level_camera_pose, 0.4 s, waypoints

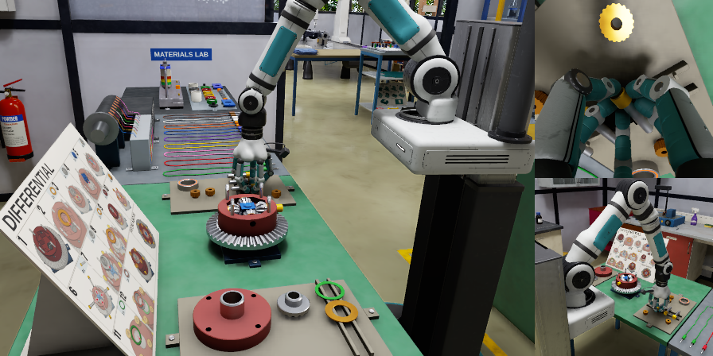R -35 490 1153, 0 100 0, -97 0 -25, 23, tips 0 -19 145, 15 -4 146, 12 15 145, -12 15 145, -15 -4 146. Base. Camera 513, 1 37 93, 100 -2 0
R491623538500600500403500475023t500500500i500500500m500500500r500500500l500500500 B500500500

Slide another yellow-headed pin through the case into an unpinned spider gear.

R491620538500600500403500475008t500502499i492501496m495496498r505497498l508502495
